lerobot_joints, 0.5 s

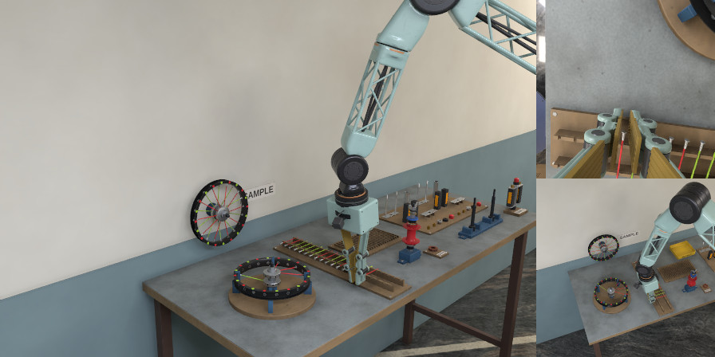R joints 5 54 109 -19 23 -37, 726 -100 40, -10 -12 -99, 76 -65 0, 10. Torso joints 260. Base. Camera 802 1319 733, 12 -95 -28, -99 -12 0
{"j1.pos": 4.7, "j2.pos": 54.3, "j3.pos": 108.8, "j4.pos": -18.5, "j5.pos": 23.4, "j6.pos": -36.8, "grip.pos": 6, "t1.pos": 259.6, "forward.pos": 0.0, "left.pos": 0.0, "turn_left.pos": 0.0}

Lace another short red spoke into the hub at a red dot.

{"j1.pos": 4.8, "j2.pos": 54.2, "j3.pos": 109.0, "j4.pos": -18.6, "j5.pos": 23.2, "j6.pos": -36.8, "grip.pos": 0, "t1.pos": 259.6, "forward.pos": 0.0, "left.pos": 0.0, "turn_left.pos": 0.0}
